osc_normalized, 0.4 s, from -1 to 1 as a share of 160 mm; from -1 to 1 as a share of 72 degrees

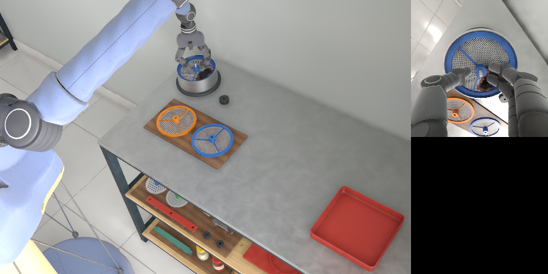R 809 -401 93, 0 0 -100, 37 -93 0, 35, tips 0 -29 176, 15 29 178, -15 28 178. Base. Camera -594 -1149 1458, 58 31 -75, 35 -93 -12

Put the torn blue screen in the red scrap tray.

[-0.004, -0.002, -0.014, 0.000, 0.000, 0.000, 0.58, 0.000, -0.023, 0.008, 0.000, 0.005, 0.007, 0.000, 0.012, 0.007, 0.000, 0.000, 0.000]
